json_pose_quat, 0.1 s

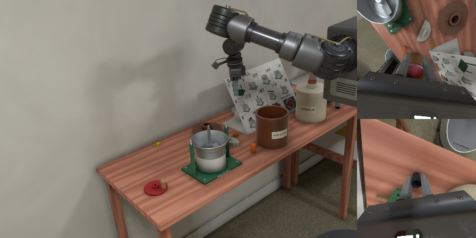R 387 -418 830, 0 0 -100, -50 86 0, 22. L 522 227 1082, -1 1 -100, 73 -68 -1, 33. Base. Camera -551 1345 1707, 73 -53 -43, -63 -77 -11
{"right": {"position": [0.387, -0.418, 0.830], "rotation": [0.002, 0.261, -0.965, -0.001], "gripper": 0.022}, "left": {"position": [0.522, 0.227, 1.082], "rotation": [0.004, -0.917, -0.399, 0.003], "gripper": 0.033}, "base": [0.000, 0.000, 0.000]}

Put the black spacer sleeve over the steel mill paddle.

{"right": {"position": [0.389, -0.413, 0.854], "rotation": [0.001, 0.261, -0.965, -0.001], "gripper": 0.000}}
